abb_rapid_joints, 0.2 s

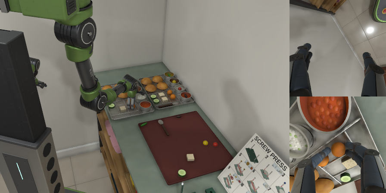R joints 13 4 77 16 -43 156, 539 -303 877, 0 0 -100, -100 -7 0, 36, tips 0 -27 146, 12 27 146, -12 25 147. L joints 9 -9 101 -10 -108 -14, 414 294 927, 37 7 -93, -93 11 -36, 126, tips 0 75 145, 12 -74 147, -12 -74 147. Torso joints 823. Base. Camera -820 -727 2002, 78 20 -59, 26 -96 3
T_ROB_R: MoveAbsJ [12.7,4.2,76.5,15.5,-42.9,155.6], vmax, fine, tool0;
T_ROB_R: g_MoveTo 35.5;
T_ROB_R: Set_thumb [0.0,-26.6,145.7];
T_ROB_R: Set_index [11.5,26.7,146.2];
T_ROB_R: Set_middle [-11.5,25.4,147.2];
T_ROB_L: MoveAbsJ [8.9,-9.4,100.8,-10.3,-108.3,-13.8], vmax, fine, tool0;
T_ROB_L: g_MoveTo 126.1;
T_ROB_L: Set_thumb [0.0,75.2,145.4];
T_ROB_L: Set_index [11.5,-74.1,146.5];
T_ROB_L: Set_middle [-11.5,-74.1,146.5];
Set_torso [823.2];
Set_base [0.0,0.0,0.0];

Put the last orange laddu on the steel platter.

T_ROB_R: MoveAbsJ [12.6,3.7,78.9,14.9,-44.7,156.4], vmax, fine, tool0;
T_ROB_R: g_MoveTo 39.0;
T_ROB_R: Set_thumb [0.0,-28.1,145.7];
T_ROB_R: Set_index [11.5,27.8,146.2];
T_ROB_R: Set_middle [-11.5,28.4,147.2];
Set_base [0.1,0.0,0.0];
